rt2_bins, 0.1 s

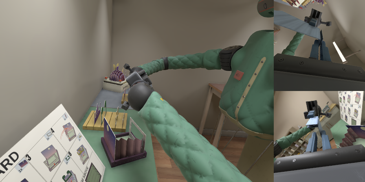R 646 -40 302, 0 100 0, 82 0 -57, 14. L 650 31 343, 0 -100 0, 67 0 74, 7. Camera 694 681 519, -6 -94 -33, -100 3 8

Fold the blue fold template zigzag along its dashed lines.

0 126 128 126 128 128 128 222 130 128 130 128 128 128 255
